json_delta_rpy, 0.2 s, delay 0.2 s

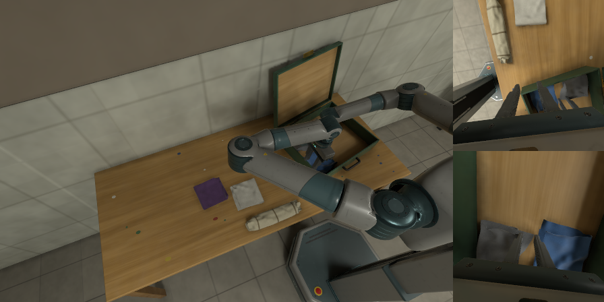R 572 1 35, 6 1 -100, -98 -18 -6, 30. L 410 169 212, 0 0 -100, 100 0 0, 46. Base. Camera 32 684 1168, 52 -16 -84, -36 -93 -4

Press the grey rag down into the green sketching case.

{"right": {"position": {"x": 1.6, "y": -0.1, "z": -2.5}, "rotation": {"roll": -0.1, "pitch": 0.2, "yaw": 0.0}, "grip": 0.18}}
